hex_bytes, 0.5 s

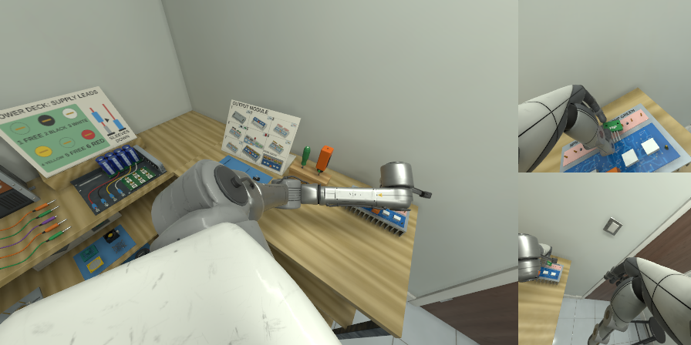R 470 255 106, 0 100 0, 89 0 46, 104, tips 9 -10 133, 25 112 135, 7 113 135, -11 113 131. L 524 576 428, 14 99 -7, -61 3 -79, 6, tips 17 -35 122, 18 -66 124, 7 -48 67, -11 -47 60. Base. Head 63 45. Camera 660, 0 70 71, 100 0 0

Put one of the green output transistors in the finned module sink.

7FE7FC7FE8008008000008008008008008008008008008008008008008197DF8908098047EAFFF800800800800800800800800800800800800800800800800800
